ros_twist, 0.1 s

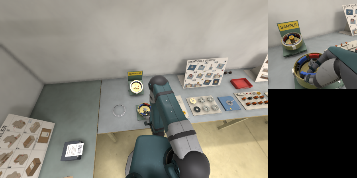R 371 192 881, 24 71 -66, 95 -32 0, 0, tips 16 36 125, 17 55 126, 6 45 63. Base. Head 14 55. Camera 10 190 1758, 56 14 -82, 24 -97 0

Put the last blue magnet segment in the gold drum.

twist: {linear: {x: 0.000, y: 0.000, z: 0.000}, angular: {x: 0.00, y: 0.00, z: 0.00}}
gripper: {position: 0.000}
thumb: {thumb_x: 0.000, thumb_y: 0.000, thumb_z: 0.000}
index: {index_x: 0.000, index_y: 0.000, index_z: 0.000}
middle: {middle_x: 0.000, middle_y: 0.000, middle_z: 0.000}
cmd_vel: {linear: {x: 0.000, y: 0.000}, angular: {z: 0.00}}
head: {pan: 0.00, tilt: 0.00}
